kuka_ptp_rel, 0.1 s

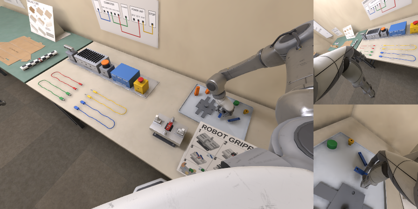R joints 70 67 -123 78 -82 68 -11, 420 -531 33, 1 0 -100, -84 -54 0, 0, tips 18 40 122, 19 64 123, 7 48 68, -11 47 60. L joints 3 76 9 144 62 -85 51, 473 398 373, 0 0 -100, -100 0 0, 104, tips 9 10 133, 25 -112 135, 6 -113 135, -11 -113 131. Torso joints 840. Base. Camera 124 -23 729, 56 -18 -81, -30 -95 0

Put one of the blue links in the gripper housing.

R: PTP_REL {A1 0.66, A2 0.23, A3 0.52, A4 1.21, A5 1.20, A6 0.89, A7 2.12}
R: GRIP(0.0)
